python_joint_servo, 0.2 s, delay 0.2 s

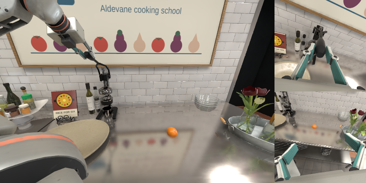R joints 75 57 10 132 -109 123 -32, 364 -278 417, 59 68 -44, 81 -52 28, 144. L joints 49 128 8 117 -123 108 31, 358 601 513, 65 59 -47, 72 -68 15, 35. Torso joints 243. Camera 138 61 481, 71 63 -31, 66 -75 0
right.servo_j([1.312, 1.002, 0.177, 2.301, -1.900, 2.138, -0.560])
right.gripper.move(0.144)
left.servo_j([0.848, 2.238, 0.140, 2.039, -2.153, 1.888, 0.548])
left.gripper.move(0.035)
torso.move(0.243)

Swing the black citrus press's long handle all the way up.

right.servo_j([1.313, 1.001, 0.175, 2.300, -1.900, 2.138, -0.560])
left.servo_j([0.633, 2.264, 0.210, 1.849, -2.341, 1.657, 0.602])
left.gripper.move(0.032)
